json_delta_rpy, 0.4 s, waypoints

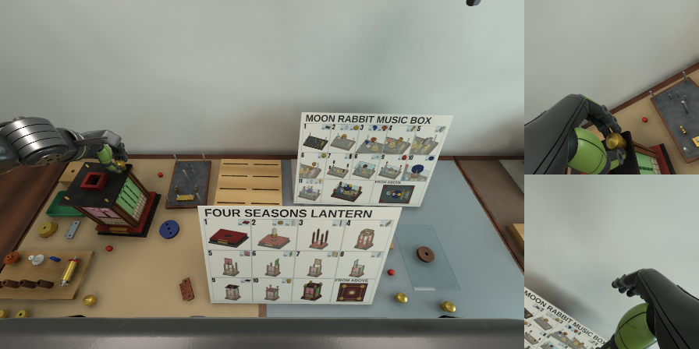R 529 -289 572, -1 0 -100, 100 0 -1, 96, tips 15 -12 123, 21 106 124, 4 106 125, -13 107 122, -28 104 102. L 457 377 214, 0 1 -100, -99 -15 0, 18, tips 16 -30 124, 24 -63 125, 6 -63 125, -10 -41 58, -22 -40 52. Base. Head 0 55. Camera 95 1 684, 57 0 -82, 0 -100 0

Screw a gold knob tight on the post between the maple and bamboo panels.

{"right": {"position": {"x": 0.4, "y": -0.1, "z": -0.2}, "thumb": {"thumb_x": 0.0, "thumb_y": 0.1, "thumb_z": 0.0}, "index": {"index_x": 0.0, "index_y": -0.1, "index_z": 0.0}, "ring": {"ring_x": 0.0, "ring_y": -0.1, "ring_z": 0.0}}, "left": {"position": {"x": 1.2, "y": 1.2, "z": -0.4}, "rotation": {"roll": -0.2, "pitch": -0.3, "yaw": -31.3}, "grip": 0.03, "thumb": {"thumb_x": -2.0, "thumb_y": -11.0, "thumb_z": -3.0}, "index": {"index_x": -1.5, "index_y": 5.2, "index_z": -1.9}, "middle": {"middle_x": -0.2, "middle_y": 6.6, "middle_z": -2.6}, "ring": {"ring_x": 0.1, "ring_y": -1.6, "ring_z": -1.6}, "little": {"little_x": -0.2, "little_y": -1.7, "little_z": -1.6}}, "base": {"forward": -0.1, "left": -0.2, "turn_left": 0.0}, "head": {"pan": -0.2, "tilt": -0.1}}
